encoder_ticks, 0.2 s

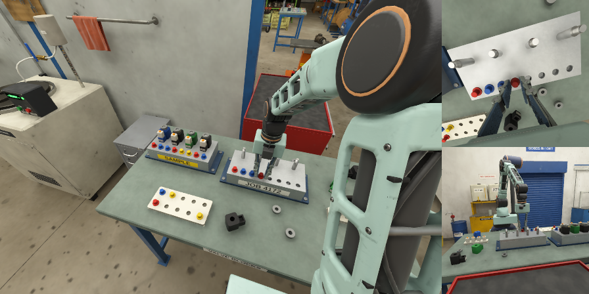R joints -18 22 0 112 0 46 17, 451 130 97, 0 0 -100, 0 -100 0, 25. Torso joints 399. Base. Head 17 44. Camera -1 158 640, 69 21 -69, 29 -96 0
1847,2297,2043,3323,2048,2573,2244,25,399,0,0,2048,2238,2546

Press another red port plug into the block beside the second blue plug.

1847,2287,2044,3318,2048,2588,2244,25,399,0,0,2048,2238,2546
